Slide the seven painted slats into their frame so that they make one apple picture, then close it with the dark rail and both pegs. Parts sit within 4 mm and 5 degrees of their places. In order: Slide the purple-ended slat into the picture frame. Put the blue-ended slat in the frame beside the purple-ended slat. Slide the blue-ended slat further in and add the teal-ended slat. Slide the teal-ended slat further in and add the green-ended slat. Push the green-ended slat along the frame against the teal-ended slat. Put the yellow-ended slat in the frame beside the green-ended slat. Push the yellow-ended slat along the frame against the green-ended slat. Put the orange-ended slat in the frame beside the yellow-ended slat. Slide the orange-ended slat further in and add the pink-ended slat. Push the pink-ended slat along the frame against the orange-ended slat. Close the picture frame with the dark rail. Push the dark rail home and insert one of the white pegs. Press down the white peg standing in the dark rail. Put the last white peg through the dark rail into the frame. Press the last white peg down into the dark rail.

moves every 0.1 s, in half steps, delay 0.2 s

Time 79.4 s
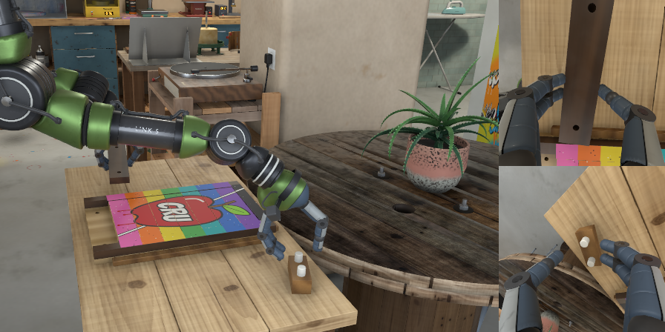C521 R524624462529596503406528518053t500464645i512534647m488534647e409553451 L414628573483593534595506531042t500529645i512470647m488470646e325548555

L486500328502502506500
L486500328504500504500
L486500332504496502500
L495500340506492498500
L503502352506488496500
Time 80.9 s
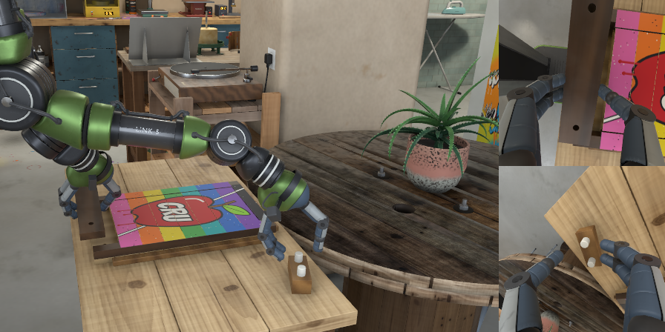C521 R525624461529596503406528518053t500464645i512534647m488534647e409553451 L416628503480590539592504540042t500529645i512470647m488470646e364553543

R504508502498500514500t500512500i500488500m500488500 L502524506494496504500
R510514504499500524500t500512500i500488500m500488500 L502534508494496504500
R514520506497500532500t500512500i500489500m500489500 L500538504492498500500
R516522506497500536500t500508497i500493498m500493498 L500532500
R514524506497500538500t500502500i500497500m500497500 L500526496494500498500
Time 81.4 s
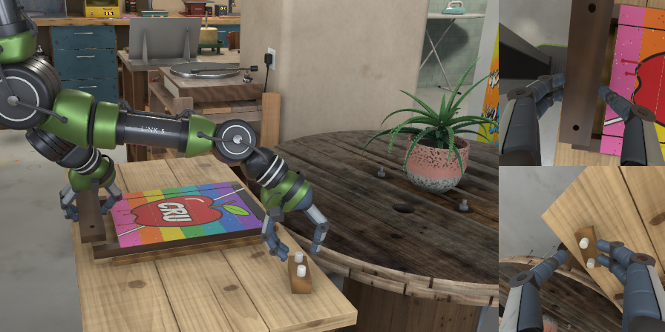C521 R525625462523597502404523518036t500473645i512526647m488526647e412553452 L417631504478590537591506541042t500529645i512470647m488470646e365553543

R510522504497500530500t500508497i500494498m500494498 L500522496492500496500
R506520504498498520500t500517494i500486496m500486496 L498522498486500494500
R502520502t500502500i500498500m500498500 L496520504482500492500
R498520502t500494503i500504502m500504502 L496518504482500492500
R498520500 L496512504486500494500
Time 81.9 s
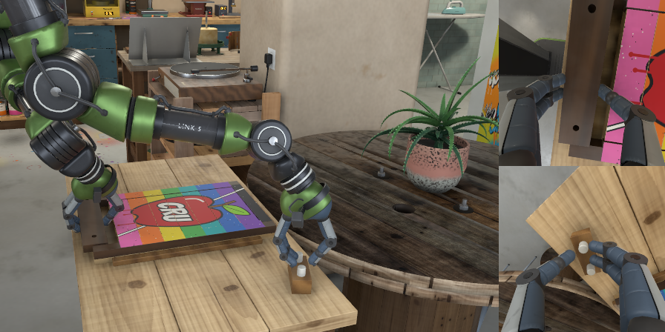C521 R528631462502600500402502517014t500485643i512516645m488516645e427549454 L417637503479592532591507541042t500529645i512470647m488470646e364553543

R498516500
R500512500
R498506500
hold
hold
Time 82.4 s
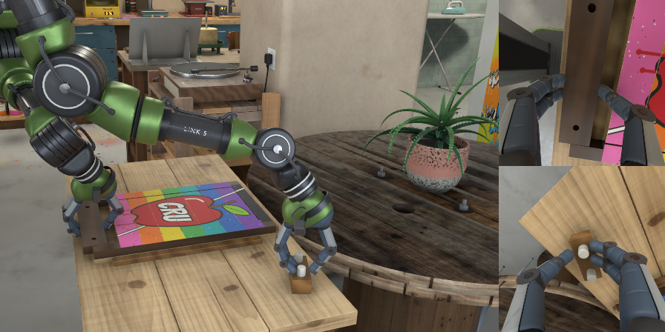C521 R528634463500600500401500517023t500480645i512519647m488519647e430548454 L417639504482595524591507540042t500529645i512470647m488470646e361554548

hold
hold
hold
R498496502
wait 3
Rt500504500i500495500m500496500 Lt500475491i500524492m500523493
Rt500505500m500495500 L498498500t500491498i500508498m500508498
Rt500505500i500494500m500495500 Lt500501500i500499500m500499500
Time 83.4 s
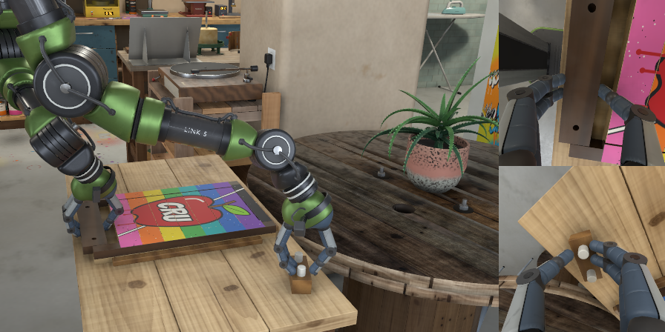C521 R528635463500600500401500517023t500479646i512519647m488519647e430548454 L417639504482596524591507540042t500529645i512470647m488470646e361554548

Rt500505500i500494500m500495500 L498496500500498498500t500502500i500498500m500498500
Rt500505500i500494500m500495500 L498490498500492484500t500503500i500497500m500497500
Rt500505500i500494500m500495500 L494486498499480468500t500503500i500496500m500496500
Rt500503500i500494500m500494500 L484482498495454458500t500505500i500495500m500495500
Rt500503499i500498499m500498499 L472482501489426458500i500497500m500497500
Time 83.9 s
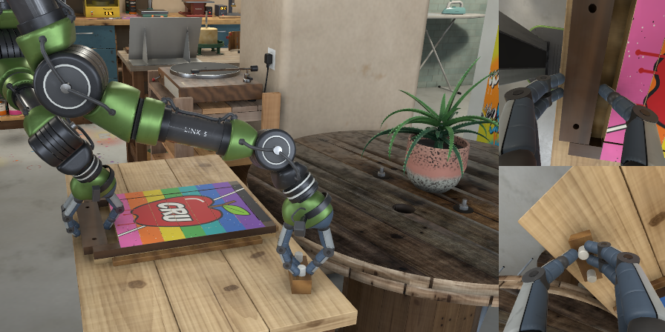C521 R528635463500600500401500517009t500486646i512511647m488513647e430548454 L417639504485596523591504542049t500533645i512467647m488467646e361554548

Rt500506497i500496498m500496498 L462484503481400466500t500503501m500499500
Rt500509495i500494496m500494496 L454488507475386475500
Rt500509496 L450490507472378479500
L446494509474378481500
L450498509478382478500
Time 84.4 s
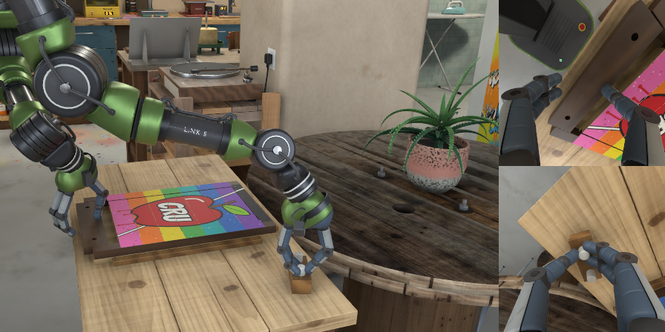C521 R528635463500600500401500517005t500489645i512510647m488511646e430548454 L411636503499600510554492584057t500537646i512464647m488463646e358554552

R498494500t500507498 L458504509486394480500
R496480500 L478516508494420484500
R494460502 L498524508500448492500
R484436508500500498500 L514522508502472496500
R468418517502498494500 L522512510
